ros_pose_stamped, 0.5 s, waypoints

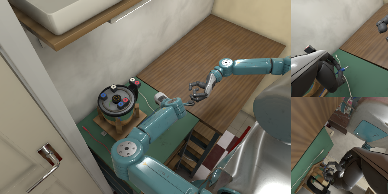R 441 -199 125, 71 66 -24, -68 73 0, 13, tips 17 27 107, 18 66 108, 6 44 74. L 501 -80 73, 8 -16 -98, -96 24 -12, 0, tips 18 -37 106, 19 -54 108, 6 -44 63. Base. Camera 180 386 911, 40 -44 -80, -73 -68 0
right_pose: {position: {x: 0.4410, y: -0.1991, z: 0.1252}, orientation: {x: -0.288, y: 0.734, z: 0.226, w: 0.572}}
right_gripper: {position: 0.0133}
right_thumb: {thumb_x: 0.0171, thumb_y: 0.0268, thumb_z: 0.1066}
right_index: {index_x: 0.0177, index_y: 0.0665, index_z: 0.1076}
right_middle: {middle_x: 0.0061, middle_y: 0.0436, middle_z: 0.0743}
left_pose: {position: {x: 0.5007, y: -0.0800, z: 0.0733}, orientation: {x: 0.611, y: -0.786, z: 0.088, w: 0.017}}
left_gripper: {position: 0.0000}
left_thumb: {thumb_x: 0.0183, thumb_y: -0.0371, thumb_z: 0.1056}
left_index: {index_x: 0.0190, index_y: -0.0537, index_z: 0.1083}
left_middle: {middle_x: 0.0065, middle_y: -0.0437, middle_z: 0.0627}
base: {forward: 0.0000, left: 0.0000, turn_left: 0.000}

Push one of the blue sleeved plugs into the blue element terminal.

right_pose: {position: {x: 0.4404, y: -0.1221, z: 0.1256}, orientation: {x: -0.288, y: 0.734, z: 0.225, w: 0.572}}
right_thumb: {thumb_x: 0.0178, thumb_y: 0.0269, thumb_z: 0.1067}
right_index: {index_x: 0.0177, index_y: 0.0666, index_z: 0.1077}
right_middle: {middle_x: 0.0061, middle_y: 0.0436, middle_z: 0.0744}
left_pose: {position: {x: 0.4673, y: -0.0590, z: 0.1639}, orientation: {x: 0.444, y: -0.887, z: 0.076, w: -0.105}}
left_thumb: {thumb_x: 0.0211, thumb_y: -0.0620, thumb_z: 0.0876}
left_index: {index_x: 0.0248, index_y: -0.0297, index_z: 0.0863}
left_middle: {middle_x: 0.0065, middle_y: -0.0456, middle_z: 0.0627}
base: {forward: 0.0000, left: 0.0001, turn_left: 0.000}
